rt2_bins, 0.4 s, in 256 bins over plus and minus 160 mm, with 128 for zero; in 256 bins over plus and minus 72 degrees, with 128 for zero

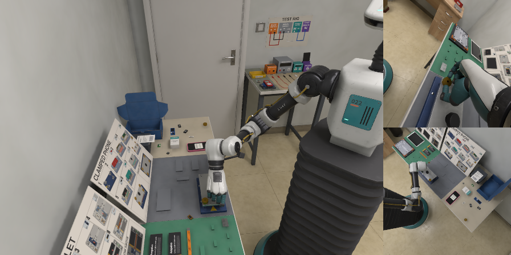R 405 -305 50, 0 0 -100, 71 71 0, 11, tips 17 29 106, 17 66 107, 7 43 71, -10 40 63, -21 39 58. Base. Camera 926 110 839, -57 -62 -54, -72 70 -4

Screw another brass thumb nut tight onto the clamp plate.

0 127 129 128 128 128 82 255 129 133 125 129 125 125 128 128 124 128 128 124 129 128 125 128 128 128
